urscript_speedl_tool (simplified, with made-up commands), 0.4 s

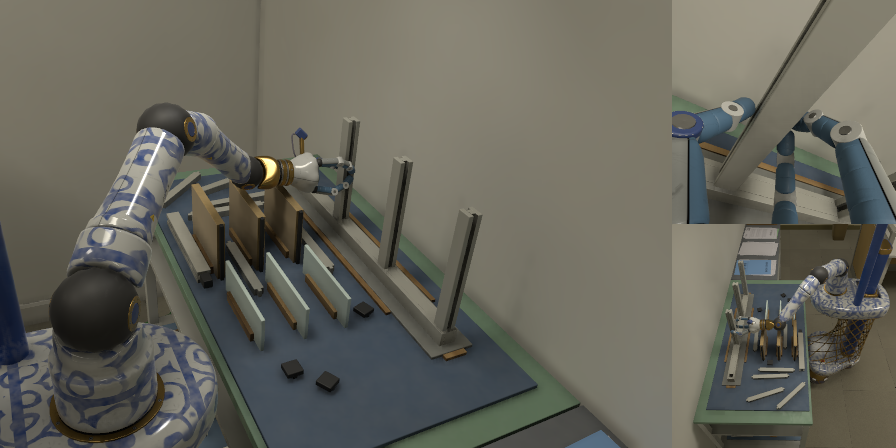R 84 637 1298, 90 13 42, 42 -2 -91, 27, tips 0 -38 146, 10 8 146, -11 8 147. Base. Camera 818, 5 51 86, 100 -9 0

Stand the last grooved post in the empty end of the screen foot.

speedl(in_tool([0.030, 0.000, -0.040, 0.02, 0.02, 0.00]), a=5)
rq_move(137)
set_thumb([0.000, -0.002, 0.001])
set_index([0.016, 0.004, 0.002])
set_middle([-0.011, 0.004, 0.000])
set_base([0.000, 0.000, 0.000])
